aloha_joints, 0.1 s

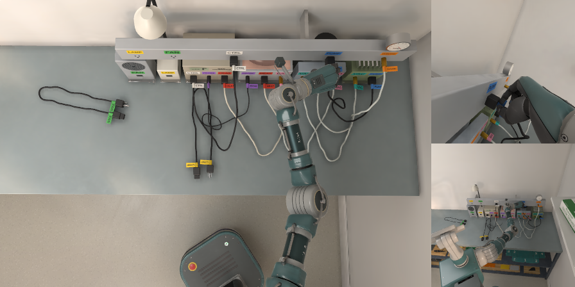R joints 48 52 -22 52 -24 -80 97, 543 -749 1083, 13 -66 -74, -30 -74 60, 0, tips 16 39 123, 17 56 123, 7 44 70, -10 41 62, -21 40 56. Torso joints 760. Base. Camera 419 -220 2125, 11 -8 -99, -54 -84 0
[0.841, 0.906, -0.386, 0.914, -0.424, -1.388, 1.692, 0.00, 0.016, 0.039, 0.123, 0.017, 0.056, 0.123, 0.007, 0.044, 0.070, -0.010, 0.041, 0.062, -0.021, 0.040, 0.056, 0.760, 0.000, 0.000, 0.000]

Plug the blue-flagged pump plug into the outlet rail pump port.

[0.838, 0.907, -0.385, 0.914, -0.423, -1.387, 1.693, 0.04, 0.015, 0.032, 0.125, 0.015, 0.064, 0.125, 0.007, 0.044, 0.072, -0.010, 0.041, 0.064, -0.021, 0.040, 0.058, 0.760, 0.000, 0.000, -0.001]
